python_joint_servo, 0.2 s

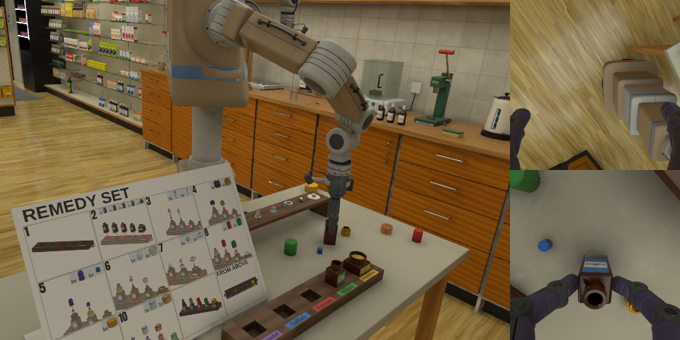R joints 66 60 -105 100 -57 -18 57, 294 -399 56, 0 -1 -100, 35 94 0, 29, tips 0 -23 147, 0 23 147. L joints -26 146 35 115 -60 41 -114, 344 323 418, 0 0 -100, 0 -100 0, 126, tips 0 75 146, 0 -74 147. Torso joints 684. Base. Camera -167 -1325 547, 24 91 -33, 97 -23 6
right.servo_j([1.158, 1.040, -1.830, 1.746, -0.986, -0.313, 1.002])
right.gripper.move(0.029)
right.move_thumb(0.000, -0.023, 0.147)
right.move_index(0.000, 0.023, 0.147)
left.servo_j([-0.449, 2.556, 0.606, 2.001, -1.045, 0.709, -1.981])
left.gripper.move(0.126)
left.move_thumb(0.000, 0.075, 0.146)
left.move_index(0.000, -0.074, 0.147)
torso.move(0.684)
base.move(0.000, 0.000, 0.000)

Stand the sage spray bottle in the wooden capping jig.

right.servo_j([1.160, 1.041, -1.829, 1.749, -0.990, -0.313, 1.005])
right.gripper.move(0.011)
right.move_thumb(0.000, -0.004, 0.139)
right.move_index(0.000, -0.004, 0.136)
